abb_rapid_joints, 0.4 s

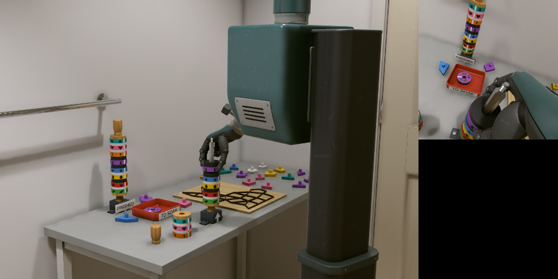R joints 93 60 -122 104 55 -23 65, 558 -183 183, -1 30 -95, 99 14 3, 47, tips 15 14 124, 24 76 126, 7 76 125, -10 43 56, -22 42 50. Torso joints 778. Base. Camera -722 771 557, 79 -58 -18, -59 -81 0
MoveAbsJ [93.0,60.1,-121.8,104.0,55.5,-22.9,65.1], vmax, fine, tool0;
g_MoveTo 47.2;
Set_thumb [15.1,13.9,124.3];
Set_index [24.0,76.2,125.6];
Set_middle [6.6,76.0,125.0];
Set_ring [-10.3,43.0,55.6];
Set_little [-22.1,41.9,50.5];
Set_torso [778.5];
Set_base [0.0,0.0,0.0];

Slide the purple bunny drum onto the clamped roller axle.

MoveAbsJ [91.8,59.9,-121.3,103.4,54.3,-22.5,65.7], vmax, fine, tool0;
g_MoveTo 32.5;
Set_thumb [16.4,22.8,123.1];
Set_index [22.9,71.2,124.7];
Set_middle [5.9,72.6,123.9];
Set_ring [-10.6,42.4,56.3];
Set_little [-21.5,41.4,50.8];
